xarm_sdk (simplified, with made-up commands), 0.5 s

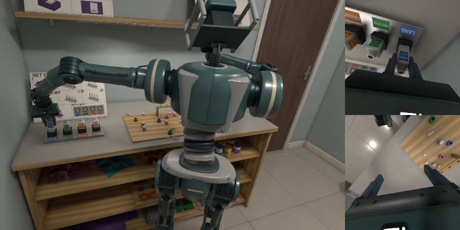R 416 3 256, 0 0 -100, 0 100 0, 110. L 84 785 86, 29 17 -94, -52 85 -1, 30. Base. Camera -767 36 663, 89 11 -44, 17 -98 8
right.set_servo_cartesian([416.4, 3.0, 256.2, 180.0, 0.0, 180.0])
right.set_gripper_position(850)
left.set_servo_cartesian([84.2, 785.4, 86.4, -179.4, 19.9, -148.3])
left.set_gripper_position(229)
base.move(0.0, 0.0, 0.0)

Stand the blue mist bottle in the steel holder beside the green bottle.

left.set_servo_cartesian([83.9, 785.7, 73.8, -179.4, 19.9, -148.3])
left.set_gripper_position(4)
base.move(-0.2, 0.0, 0.0)
